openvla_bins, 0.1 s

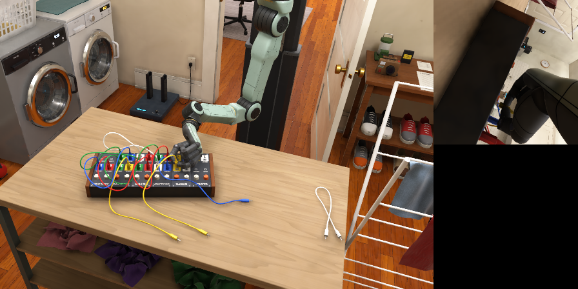R -151 70 1394, -65 60 -46, 75 40 -52, 0, tips 23 44 129, 25 67 131, 8 55 75, -14 52 67. Base. Camera 993, 6 -79 -60

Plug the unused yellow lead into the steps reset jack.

128 126 126 128 128 128 0 128 128 128 128 128 128 128 128 128 128 128 128 128 128 128
